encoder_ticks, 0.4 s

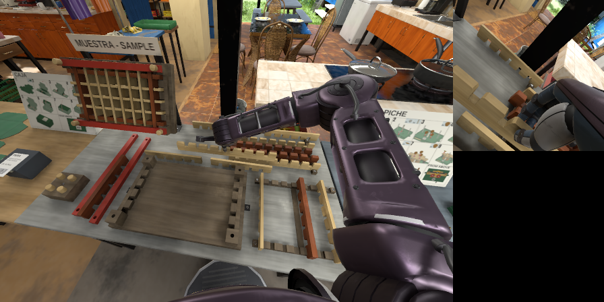R joints 99 24 -120 104 52 -70 110, 539 -59 138, 1 1 -100, 96 -27 0, 6, tips 13 30 105, 20 48 105, 6 48 106, -8 35 48, -18 35 44. Torso joints 710. Base. Camera 128 -11 607, 64 -8 -76, -12 -99 0
3178,2323,684,3234,2642,1251,3297,6,13,30,105,20,48,105,6,48,106,-8,35,48,-18,35,44,710,0,0,2048

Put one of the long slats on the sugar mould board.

3217,2140,657,3253,2710,1207,3461,0,14,39,102,19,43,104,5,44,104,-8,34,49,-18,35,44,710,0,0,2048
